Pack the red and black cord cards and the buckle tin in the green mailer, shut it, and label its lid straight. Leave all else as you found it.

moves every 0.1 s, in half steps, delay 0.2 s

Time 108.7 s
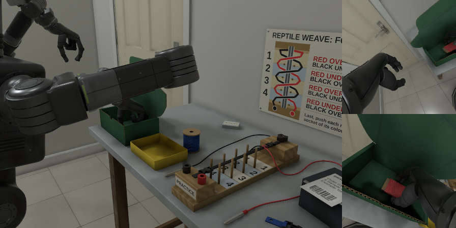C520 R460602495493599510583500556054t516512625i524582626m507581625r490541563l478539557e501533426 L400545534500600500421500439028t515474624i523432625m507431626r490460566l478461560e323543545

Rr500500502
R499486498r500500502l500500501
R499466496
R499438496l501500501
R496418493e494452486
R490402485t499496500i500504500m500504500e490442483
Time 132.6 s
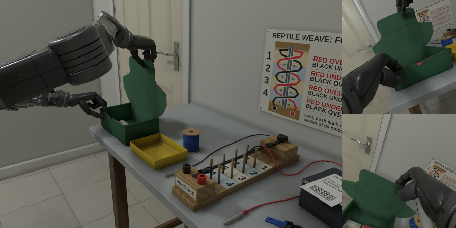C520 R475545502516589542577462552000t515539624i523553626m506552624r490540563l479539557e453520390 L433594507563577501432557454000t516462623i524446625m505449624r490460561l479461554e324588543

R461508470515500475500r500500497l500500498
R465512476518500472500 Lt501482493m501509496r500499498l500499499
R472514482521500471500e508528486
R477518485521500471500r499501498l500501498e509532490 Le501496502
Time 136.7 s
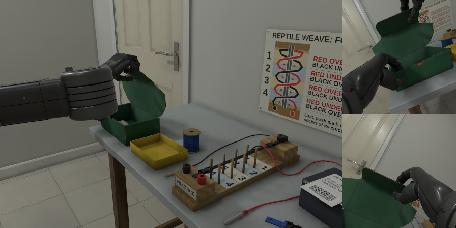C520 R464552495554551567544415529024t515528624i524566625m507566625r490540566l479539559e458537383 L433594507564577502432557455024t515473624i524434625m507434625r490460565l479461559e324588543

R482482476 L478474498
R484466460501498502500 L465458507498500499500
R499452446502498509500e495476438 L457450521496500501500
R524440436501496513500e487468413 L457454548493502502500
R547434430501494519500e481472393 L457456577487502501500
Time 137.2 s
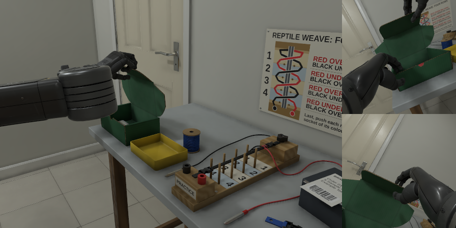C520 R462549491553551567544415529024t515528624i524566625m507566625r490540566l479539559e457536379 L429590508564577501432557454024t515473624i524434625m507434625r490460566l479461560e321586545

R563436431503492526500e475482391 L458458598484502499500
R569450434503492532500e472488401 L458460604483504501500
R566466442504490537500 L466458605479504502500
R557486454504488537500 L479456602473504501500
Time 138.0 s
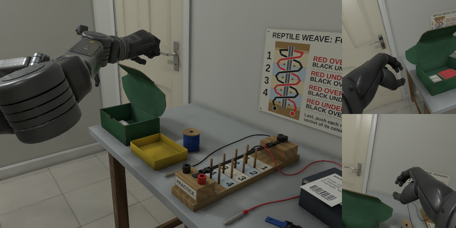C520 R481534469523563574570436533024t515527624i524566625m507566625r490540566l479539559e449530347 L417573541562575479429543444024t515473624i524434625m507434625r490460566l479461560e292560551

R542520477504488538500 L555486518460506501500
R544518477504490538500 L559488511460506501500
R541524480505490541500e505510505 L562492507460506501500
R538528484506490539500e512528510 L564492508460506501500
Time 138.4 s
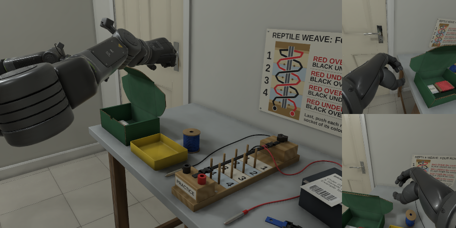C520 R490538465499564577582456537024t515527624i524566625m507566625r490540566l479539559e447530344 L426570548560567456426526438024t515473624i524434625m507434625r490460566l479461560e302561553

R531544492506488539500 L560492507462506502500e573514498
R523558508506488539500 L550492506468504501500
R506576524505488535500 L530492502479502500500
R491594539502490530500
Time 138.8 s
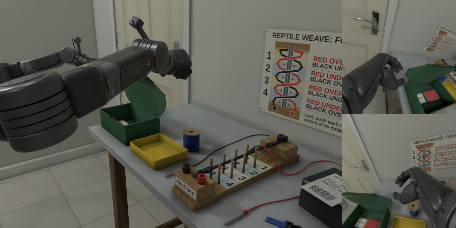C520 R498546462474556578588481543024t515527624i524566625m507566625r490540566l479539559e450536347 L440568549556551435422505437024t515473624i524434625m507434625r490460566l479461560e320565553

R484586541502494523500 L500498500
R484566535502496515500
R490540520502498509500
R495518509
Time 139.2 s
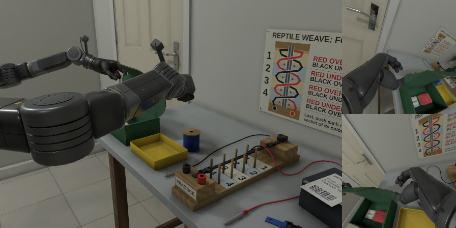C520 R496563469459548577588497548024t515527624i524566625m507566625r490540566l479539559e454545354 L443567549556547431422501437024t515473624i524434625m507434625r490460566l479461560e322565552

R498502501
hold
hold
hold
hold
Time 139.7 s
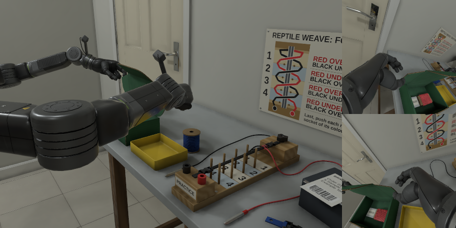C520 R495567471457547577587499549024t515527624i524566625m507566625r490540566l479539559e454546355 L443567549556547431422501437024t515473624i524434625m507434625r490460566l479461560e322565552

R493504510 L505504491
R485512523 L512510480
R480518534 L518518474500498500500
R480516534 L520518474
R480514534 L517518476
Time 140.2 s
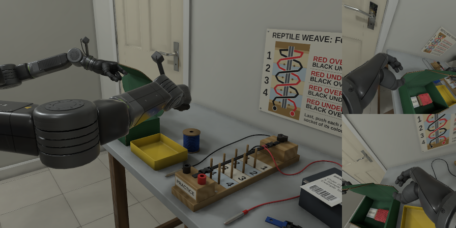C520 R494569474457547577587499549024t515527624i524566625m507566625r490540566l479539559e454546356 L444569547556547431422501437024t515473624i524434625m507434625r490460566l479461560e322566552

R482514528e507496525 L515514477
R489508518e504496516
Re502498509 L502500492
hold
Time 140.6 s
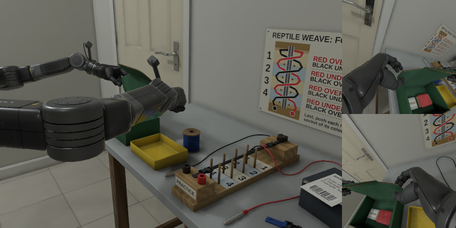C520 R491573481457547577587499549024t515527624i524566625m507566625r490540566l479539559e456546360 L448573543556547432423501437024t515473624i524434625m507434625r490460566l479461560e325568552

Rt500502500i500497500m500498500 Lt500497500i500502500m500502500
Rt500504500i500495500m500496500 Lt500495500i500504500m500504500
Rt500504500i500495500
Rt500504500i500495500m500496500 Lt500496500i500504500m500504500
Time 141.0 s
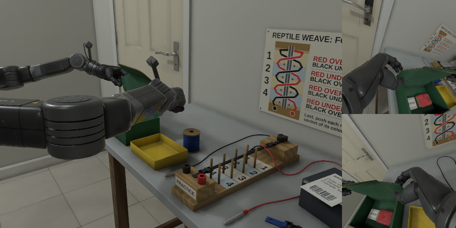C520 R490573481457547577587499549021t515528624i524565625m507565625r490540566l479539559e456545361 L448573542556547432423501437022t515472624i524435625m507435625r490460566l479461560e325568551

Rt500503500i500495500m500496500 Lt500496500i500504500m500504500
Rt500503500i500495500m500496500 Lt500496500i500504500m500504500
Rt500504500i500495500m500496500 Lt500496500i500504500m500504500
Ri500495500m500496500 Lt500496500i500504500m500504500
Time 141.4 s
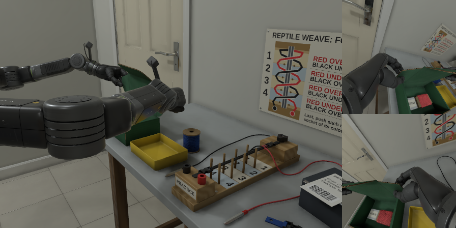C520 R491573481457547577587499549011t515533624i524558625m507560625r490540566l479539559e456545361 L448573542556547432423501437011t515466624i524440625m507440625r490460566l479461560e325568551

Rt500504500i500494500m500496500 Lt500496500i500505500m500504500
Rt500504500m500496500 Lt500496500i500505500m500504500
Rt499504500m500495500 Li500505500m500504500
R498498499500498500500t500504498i499496498m499498499 L498498499t500495498i499502499m499502499
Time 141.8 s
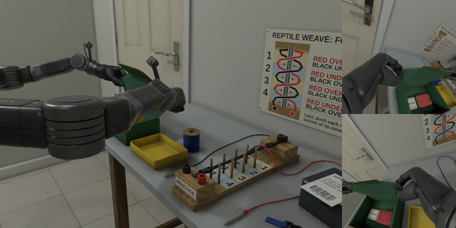C520 R491573481457547577587499549002t516537624i524553626m507555625r490540566l479539559e456545361 L448573542556547432423501437002t515462625i524445625m507445625r490460566l479461560e325568551

Rt501516494i497490496m499494496r500500498l500500498 Lt501483493i498507497m499506496r500500498l500499498
Rt503527488i496486494m499490494r500500497 Lt503472487i497511494m499511493r500500497l501500497
Rt504529486i495484493m499488493l501500497 Lt504471486i497513494m499513493r500500497l501499497
Rt504529486m499488493r500500497e500512500 Li496513494m498514493r500500497l501499497
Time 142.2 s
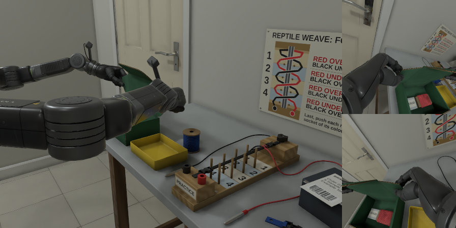C520 R490573481456547577587499550000t515538624i524551626m506553624r490540565l479539558e456546361 L448573542556547432423501437000t515460624i524448625m506446625r490460565l478461559e325568551

Ri494484493r500500497l501501498e500526500 Lr500500497
Rl500500498e500538500 Ll500500498
Ri495483492r500500497l500500498e498544501 Li498514494r500499497l500500498
Re497546503
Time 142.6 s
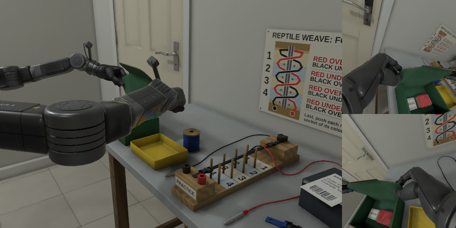C520 R490573481457547577587499550000t516540624i522551626m509552624r490540561l479540555e456548361 L448572542556547432423501437000t514460624i522448625m501447624r490460561l479460555e325568551

Rr500501497l500501498e496548505 Lt504471486r500499497l500499498
Re496548507
Re493550509
Ri493485493m496488494r499501499l500501498e492550512 Lm504513493r500499499l500499498
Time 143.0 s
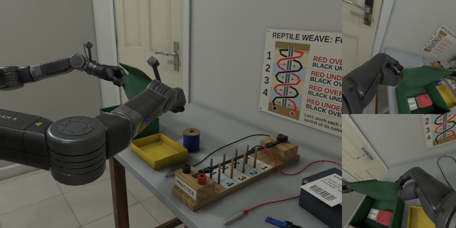C520 R491573481457547577587500549000t516539624i526550626m509552624r491541558l479541553e455559362 L448573543556547432423501437000t515460624i527449625m501448624r490459557l478459552e325568552

Re491552516
Re491554518
Rr500501499e488554521 Li493513493m504514491r499499499
Re487554525
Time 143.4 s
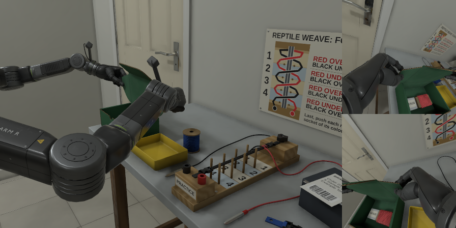C520 R490573481457547577587499550000t516539624i525550626m504552624r490542557l478542551e454567364 L448573543556547432423501437000t515460624i527449625m501448624r490458556l478458551e325568551

Re485552531
R499498498500504500500e484550527 L496498499500496500500t503471486m501513493
R495498496500512500500e487534509 L494500498502488501500
R490498493501522498500i493484492r500501500 L491500495502478501500
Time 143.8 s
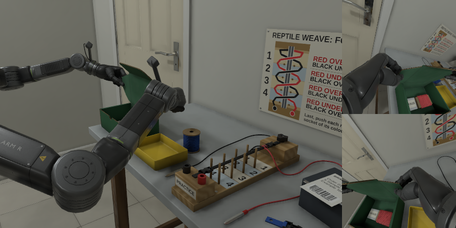C520 R490573481457547577587499549000t516539624i525550626m503552624r490542556l478542551e451577368 L448573542556547432423501437000t515460624i520448625m504447624r490457556l478458551e325568551

R486498492501530496500 L486502490502470501500t502471486i500514494m502514492
R482498491501536496500 L483502485502464499500
R479498492501538496500 L484502483503460497500
R477498493501540496500 L487498480503460497500t500471486i495514493m498511494
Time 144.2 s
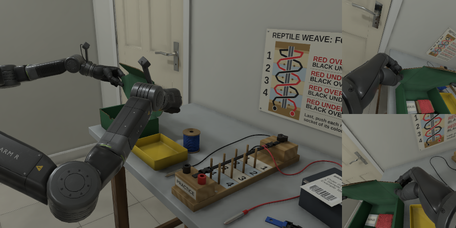C520 R489573480471548583594498534000t516539624i527549625m503552625r490543556l478542551e449582367 L447573542566548443434502425000t515460624i524448625m506447625r490457556l478458550e322566552

R474498497501540496500 L488498476505460497500
R471498498501540496500t503530486i492485493m502486492 L489498474505460497500e525532486
R470500502501540496500 L490496470503460497500
R470500504501540496500 L492496469503460497500t500472486m497514492
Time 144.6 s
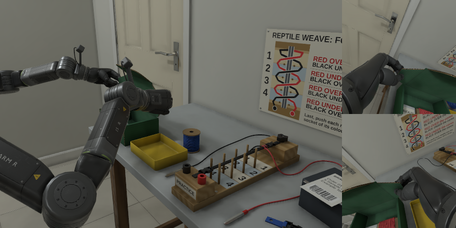C520 R486573479496548588600495507000t515539624i527549625m503553625r490543556l478542551e446588366 L445574540580548465457505410000t516459624i528450624m508445625r490457556l478458550e320572551

R466500509501538496500t504528486i494483491m499486491 L495498465504460499500
R465500513499538496500 L500498463504460499500t501473487i491515493
R462500516499538498500 L501498459504462499500
R462502518497538497500t504527487i495481491m497487493 L504498455504462499500e583518465
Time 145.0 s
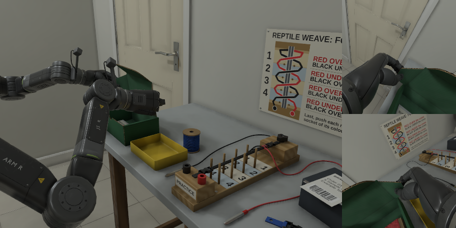C520 R482573479525547585597492476000t515541623i523552626m508553625r490543556l478542551e441597378 L443573536588548494488508401000t516459624i528449625m510445625r490457556l478458550e331579546

R457502525497538497500 L507498452506462500500t501473486i490517491m496512493e591512459
R454502529497534497500 L510500449506466500500
R454506529497524497500i493479490m501487493 L509506446504476501500
R458510523496512499500e487502546 L507508452501486502500t500471486i492518491m498508496
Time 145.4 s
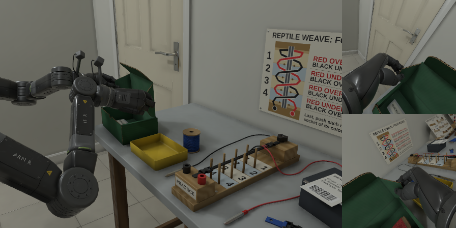C520 R477573481546546576588490453000t516540624i525552626m503552624r490543556l478542551e439599390 L443574530587547515512510401000t518460624i528447625m508448624r490457556l478458550e343582541

R472508519498504499500 L503506468
R484506512t500529486m501492495 L504504480501502502500
hold
hold
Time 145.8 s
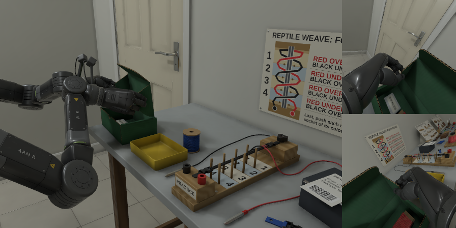C520 R472574483555545570582489444000t518539624i525554627m505550624r490543556l478542551e436600400 L444574524585546526523511403000t519461624i527445626m506450623r490457556l478458550e354584534

R491504510t499529486m498493496 L503504488
R481510507495494495500t498524489i494480492m498495498 L498508487506512502500t497475488i493518492m500503498
R472518503493492488500t497520492i495482493m499497499 L491514487512516501500t496478491i493516493m500502499
R469528499491488481500t497517493i495483493 L488522484521520500500t495481492i494515494m500500499
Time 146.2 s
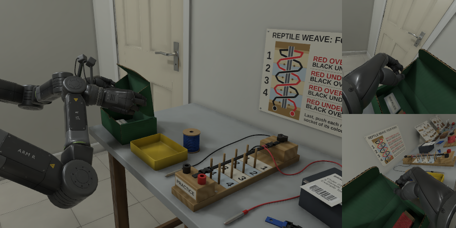C520 R472574483555545570582489443000t517539624i525554627m506551624r490543556l478542551e436600400 L444575524585546526523512403000t519461625i527445626m506450623r490457556l478458550e354584534

R471532498490484476500t495515493m500500499 L486528484526520497500t495483493i495513494m500499500
R476536497491482473500t494515494m500502501 L486534484530520498500t495484494i498512496e455504520
R483540495491482474500t494513495i495484494 L488536484528520497500t498486495i498511496m500502499e457502519
R487540494490484483500t498512496i496486495m500497499 L489534488521518500500t498487495
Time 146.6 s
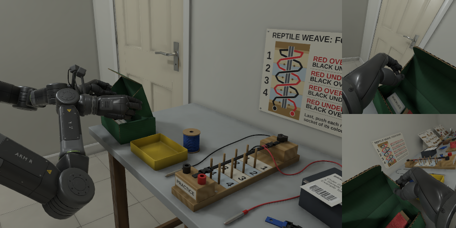C520 R467578481558538572581472449000t517539624i525555627m506551624r490543556l478542551e435603392 L440579523589539524514528405000t518461625i523442626m506449623r490457556l478458550e345586538

R491540493492486491500m500497498 L491534493510514501500t496488495m500501500
R497530497t496512496e504498472 L495522495503510503500m500500501
Rt493511496m500501500 Lt492490496
Rt491510496 Lt491492497
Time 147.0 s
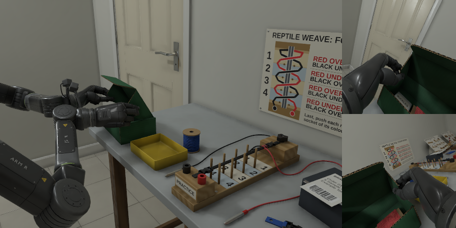C520 R465583480556533576582463455000t521539624i525558628m506550623r490543556l478542551e435604384 L438583522592534521508537407000t521458624i524440627m506448624r490457556l478458550e338587540

hold
Rt492509496i497485495m500499499 Lt491493497
Rt492511496i496484495m500498499 L504508495t495496498i499507498m500501499
L502502494t501500500i500501500m500501500
Rt490512495i495483494 L502498494t500501500i500499500m500499500
Rt489512495 L503496497t500501500i499499500m500498500
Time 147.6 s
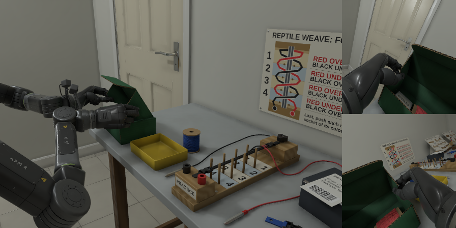C520 R465583480556534576582463456000t521539624i526558628m506549623r490543556l478542551e435604383 L438583522592535520507537407000t520459624i525439627m507448624r490457556l478458550e338587540

Lt499502500i499499500m500497500
Lt499503500i500498499m500496500
L502496499498500501500t497506500i500498498m500493500r500501504l500501503
Rm500499500 L508490502493502502500t496505500i500500498m500494501
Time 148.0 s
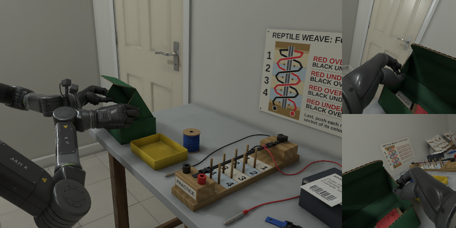C520 R465583480556534576582463456000t521539624i525557628m506550623r490543556l478542551e435604383 L438583522591536520505537407004t521460624i524437628m507446624r490457556l478458550e338587541

L511486505491502502500t496504500i499502498r501503504l501502506
L512484508489502503500i500503499r500501505l501501503
R498516501 L509488505t498501500i500503499r500501505l501502503
Li500503500r500500504l501501503
